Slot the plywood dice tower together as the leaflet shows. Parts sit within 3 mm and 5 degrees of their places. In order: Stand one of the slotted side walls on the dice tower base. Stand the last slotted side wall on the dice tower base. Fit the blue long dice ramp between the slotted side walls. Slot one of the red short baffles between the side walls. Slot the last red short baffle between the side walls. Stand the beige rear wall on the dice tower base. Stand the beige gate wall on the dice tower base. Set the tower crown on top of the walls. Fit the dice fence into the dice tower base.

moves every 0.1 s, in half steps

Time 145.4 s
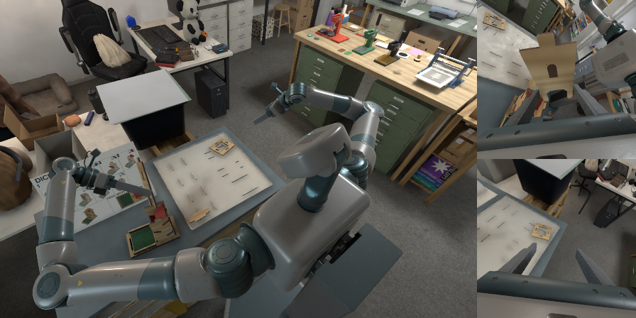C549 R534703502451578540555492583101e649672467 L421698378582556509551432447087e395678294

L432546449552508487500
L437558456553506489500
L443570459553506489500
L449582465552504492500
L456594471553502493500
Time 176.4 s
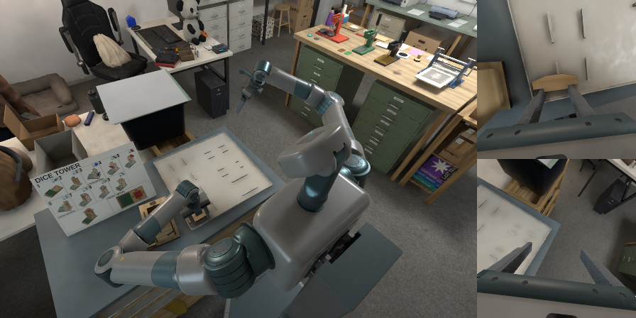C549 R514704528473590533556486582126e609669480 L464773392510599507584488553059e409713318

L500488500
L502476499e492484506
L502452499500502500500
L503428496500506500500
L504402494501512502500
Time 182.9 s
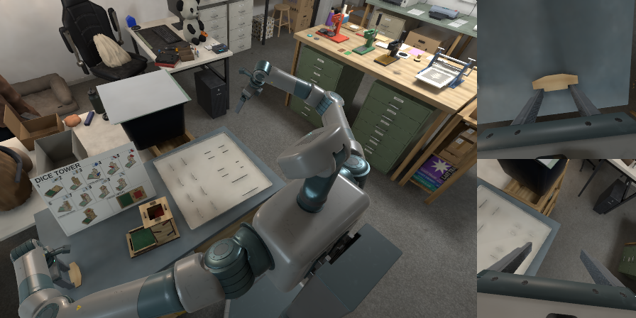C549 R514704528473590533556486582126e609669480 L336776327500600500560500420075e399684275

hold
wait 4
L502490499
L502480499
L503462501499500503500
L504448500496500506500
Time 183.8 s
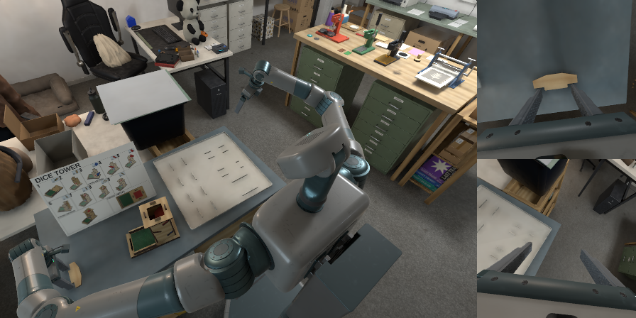C549 R513704528473590533556486582126e609669480 L336773327500600500560500420075e399683274

L505442502491500513500
L505444502484500522500
L507454505479500529500
L511464508474500533540
L514472511473500536540
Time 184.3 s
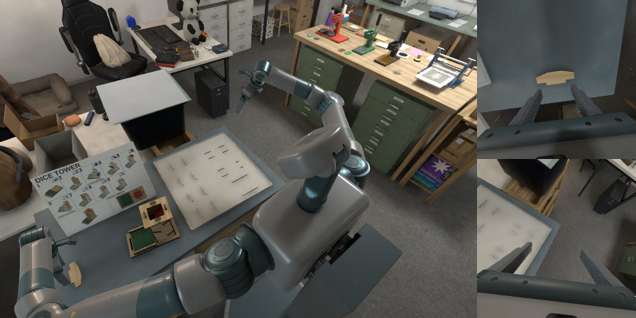C549 R514704527473590533556486582126e609669480 L337764328485598489560500420087e400678271

L518478513472500537540
L521486514472500537500
L522492516473500539500
L521500514473500539500
L520506512473500539500
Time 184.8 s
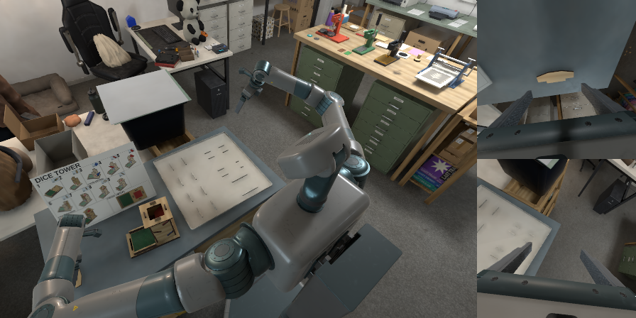C549 R514704528473590533556486582126e609669480 L340762331461587471560500420127e399680274

L518512509472500537500
L515514508472500537500
L512518505473500536500
L508516503475500535500
L504514500479500529500
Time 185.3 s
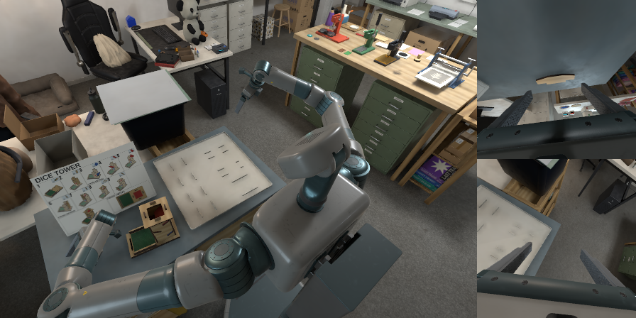C549 R514704528473590533556486582126e609669480 L342765332441568456560500420127e399688284

L501510497484500522500
L501504497491500513500
hold
hold
hold
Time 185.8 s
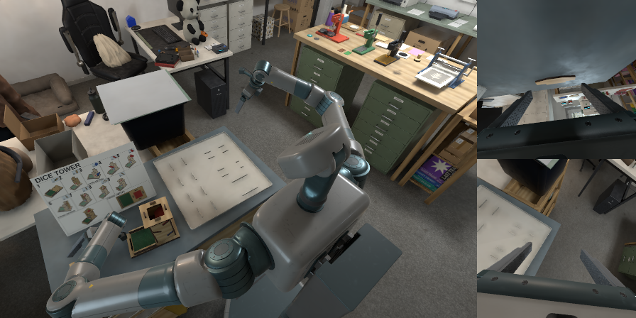C549 R514704528473590533556486582126e609669480 L342767332435558452560500420127e399691288

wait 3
L501500497
hold
hold
L501498497
hold
hold
L501500497
L498502496
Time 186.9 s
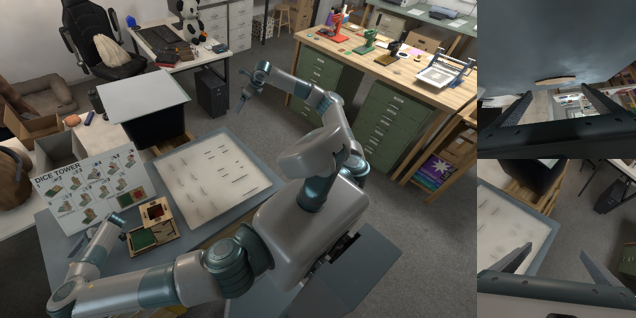C549 R514704528473590533556486582126e609669480 L342767332435558452560500420127e399692288

L497506495
L496508496
L495510494
L495510494
L495510494
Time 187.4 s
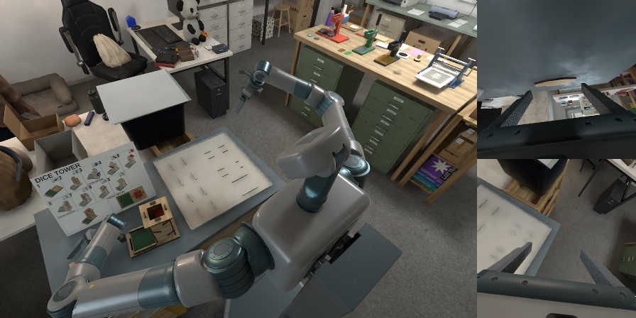C549 R514704528473590533556486582126e609669480 L341769331435558452560500420127e399692288

L496510493
L497510495
L498510496
L499512498
L499512498
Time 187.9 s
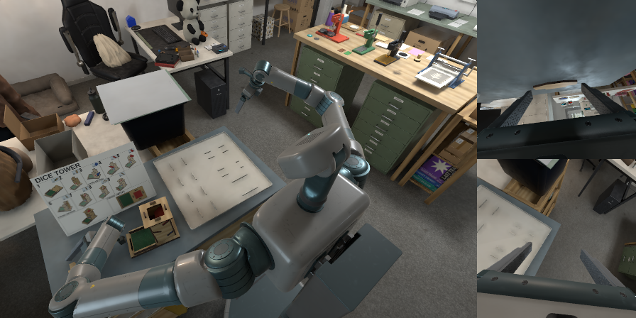C549 R514704528473590533556486582126e609669480 L340771330435558452560500420127e400693288

L499508498
hold
hold
hold
L502498499500500500460
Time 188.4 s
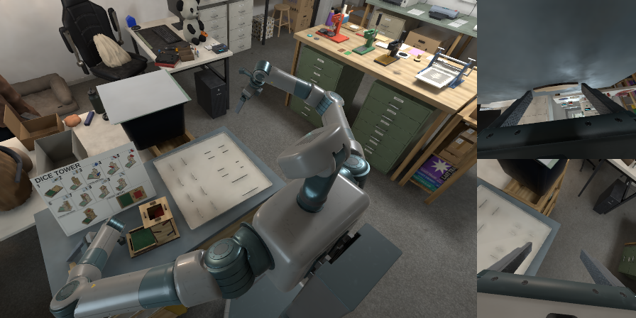C549 R514704528473590533556486582126e609669480 L340773330435558452560500420127e400694288

L502498499500500500460
L502498499500500500460
L502498499500500500490
L502498499500500500490
L502498499500500500490
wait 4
L502488499
L502476499
L504458498503500496500
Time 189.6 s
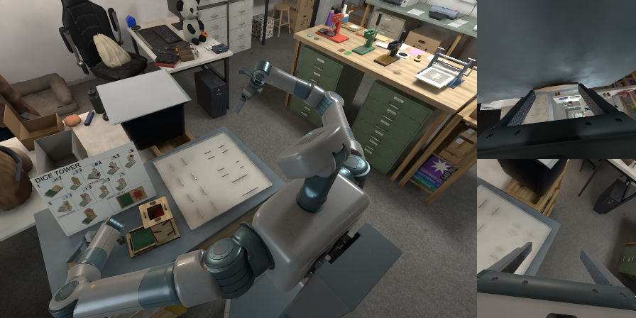C549 R514704528473590533556486582126e609669480 L340771330435559452560500420111e400693288

L507444501504500491500
L513442504511500481500
L518448509516500474500
L522460513523502466500
L527470518525502460500
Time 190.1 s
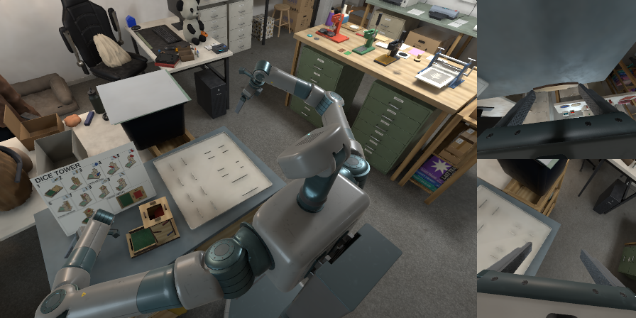C549 R514704528473590533556486582126e609669480 L342762332445572458559498419111e398686282

L531476520527502457500
L532480524529502456500
L535484525529502456500
L536486527529504456500
L538488526527504457500
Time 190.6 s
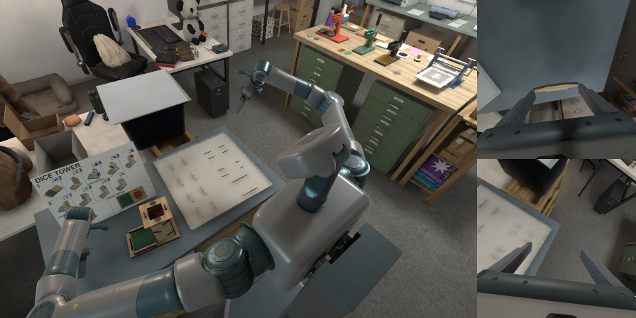C549 R514704528473590533556486582126e609669480 L349759336470592475557496418111e399680275

L538490526527504457500
L538492526529502456500
L538494526528502454500
L539494527529502456500
L539494527529504456500
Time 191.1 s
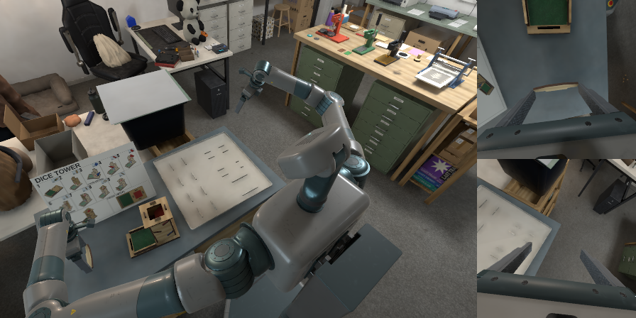C549 R514704528473590533556486582126e609669480 L356758342500600494554495416111e399678272

L540494527527504457500
L540494527527502457500
L543494527527502457500
L545494527529502456500
L545494527529502456500
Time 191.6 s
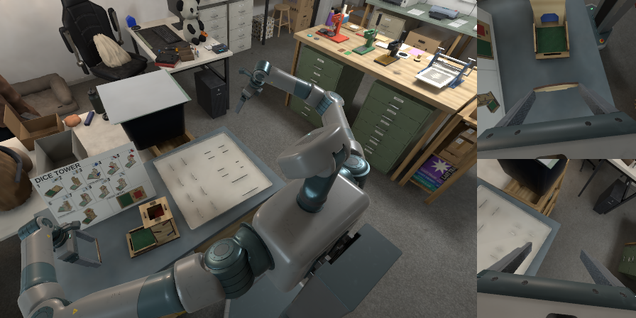C549 R514704528473590533556486582126e609669480 L364757347530595513551496414111e399680274

L548496527527502457500
L548498529527504457500
L551500530527504457500
L551502530529504456500e499538547
L553504529528502454500
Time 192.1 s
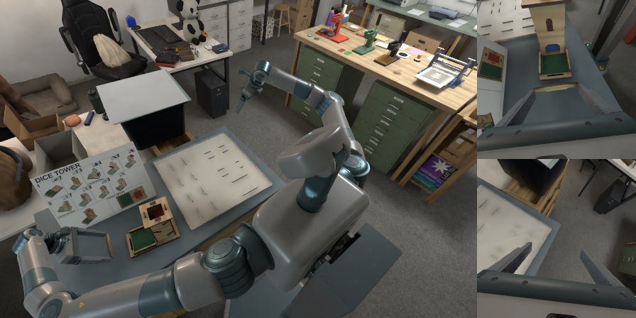C549 R513704528473590533556486582126e609669480 L374758353557577528547497412111e399687279

L555510528527502455500
L555516528526502458500
L551522526524502463500
L545526522521502467500
L538532517515502477500
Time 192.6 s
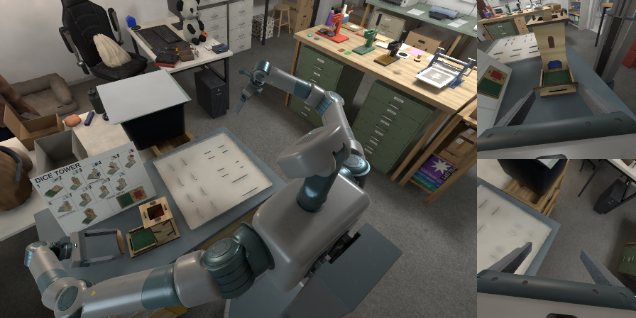C549 R514704528473590533556486582126e609669480 L383762358576553539546499411111e401697289

L529534512
L522530507504500494500
L515522503
L510512502
hold
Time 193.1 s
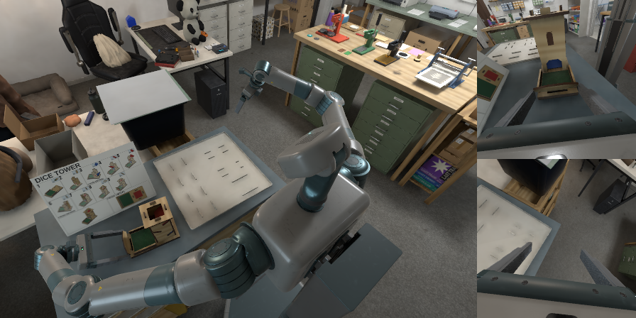C549 R514704528473590533556486582126e609669480 L386767360578548540546500411111e403702293

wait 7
L504496500
hold
hold
hold
L506502499
L508508498501502502500
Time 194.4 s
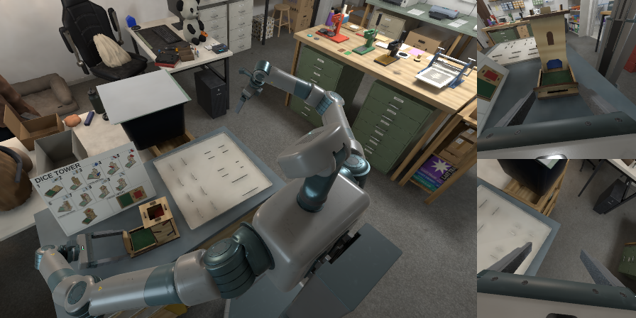C549 R514704528473590533556486582126e609669480 L386767360578548540546500411111e403702293

L508510498
L508510498
L506508499500500500500
hold
L502502499
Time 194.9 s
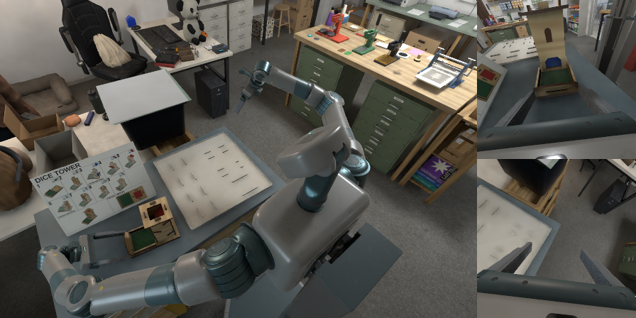C549 R514704528473590533556486582126e609669480 L387770360578549539545500411111e403704294

L499500498
L498498496497500504500
L499498498496498509500
L501496497491500518500
L504496498487502527500
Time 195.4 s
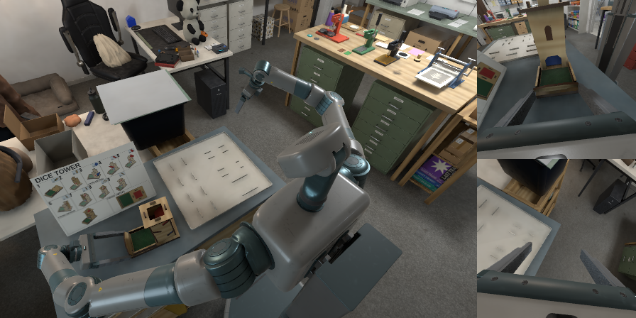C549 R514704528473590533556486582126e609669480 L387770360576552538545500411111e403702291

L504498498481500534500
L506498499480498539500
L506500499482500540500
L507500501483502538500
L507500501487500531500
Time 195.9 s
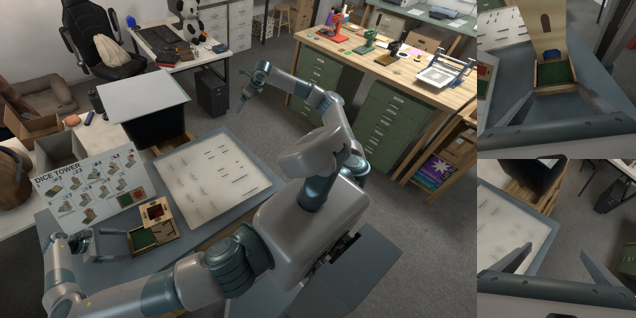C549 R514704528473590533556486582126e609669480 L388770360560575530545500411111e401693279

L505502502489500523500
hold
hold
hold
hold
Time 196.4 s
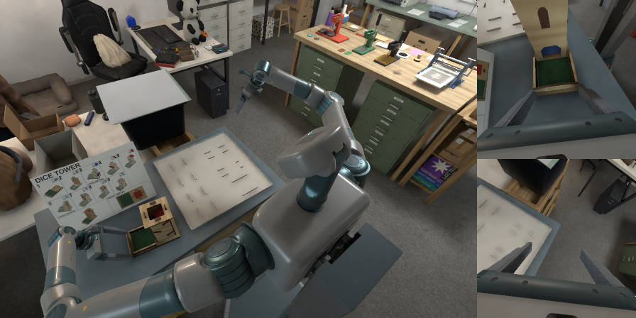C549 R513704528473590533556486582126e609669480 L388771361552582526545500411111e401691276

hold
hold
hold
L504500498500500500505
L504502498499500498510
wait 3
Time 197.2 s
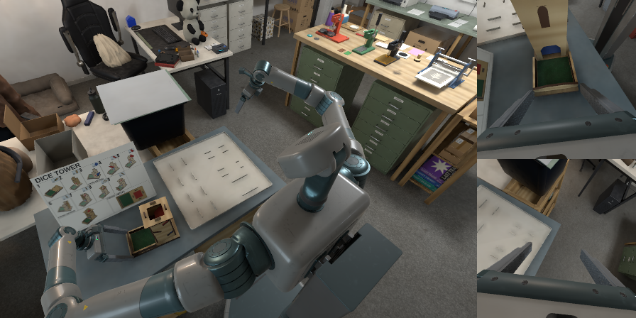C549 R514704528473590533556486582126e609669480 L388771360552581526545499411121e401691277

hold
L502498499501500502490
hold
hold
hold
hold
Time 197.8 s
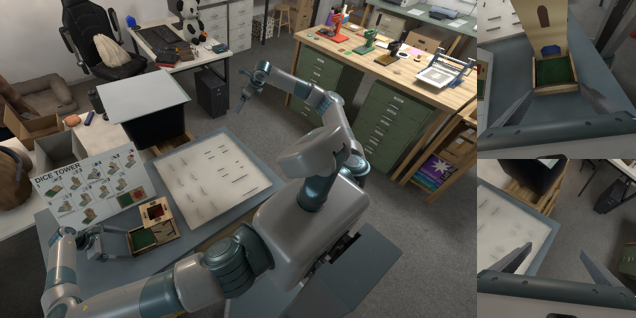C549 R514704528473590533556486582126e609669480 L388771360552581526545500411113e401691276

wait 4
L504498500500500500514
hold
hold
L502498499
hold
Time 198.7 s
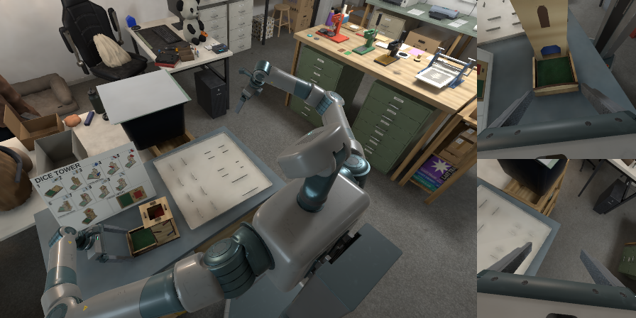C549 R514704528473590533556486582126e609669480 L388771360552581526545500411126e401691276

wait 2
L498490496
L492480493
L480462488
L471444479502500499500
L468428467
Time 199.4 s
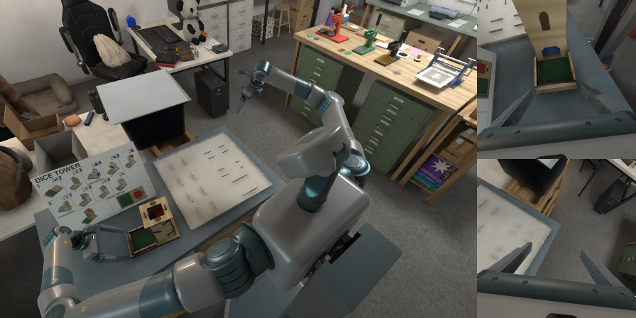C549 R514704528473590533556486582126e609669480 L386767359552581526545500411126e401689276

L469416453
L477408442
L486406437
R504498498 L493420445
L498442456
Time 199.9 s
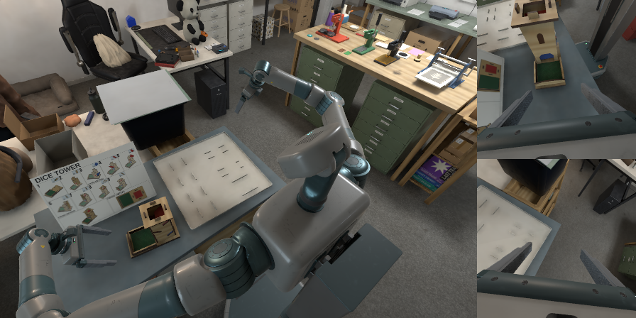C549 R514704527473590533556486582126e609669480 L381750348552581527545501411126e401680267

L501464475
hold
hold
L502496499498500501500
hold
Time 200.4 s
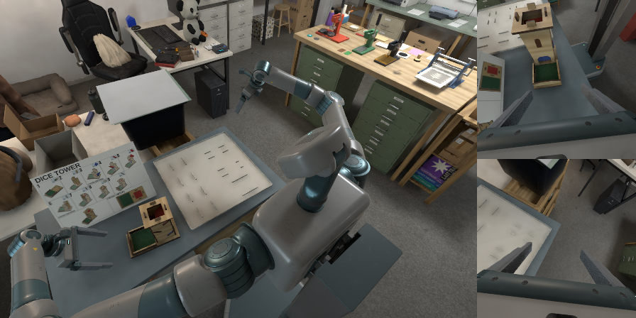C549 R514704528473590533556486582126e609669480 L380746345552581526545500411126e402678264

hold
L504498498500500500500
hold
hold
hold
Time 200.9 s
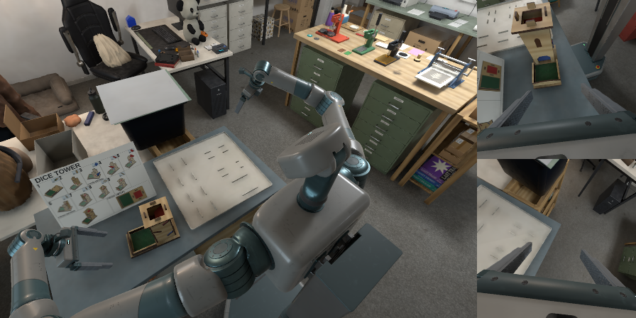C549 R514704527473590533556486582126e609669480 L380746345552581526545500411126e402678264

hold
hold
hold
hold
hold
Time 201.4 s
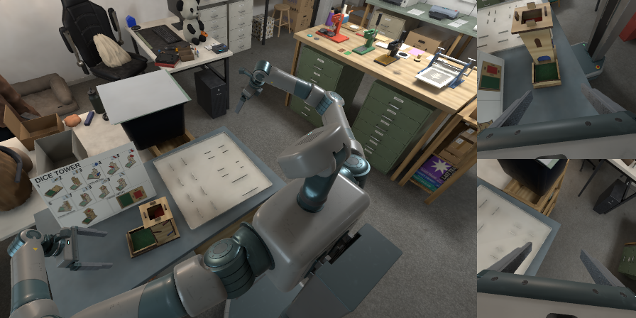C549 R514704527473590533556486582126e609669480 L380746345552581526545500411126e402678264

done
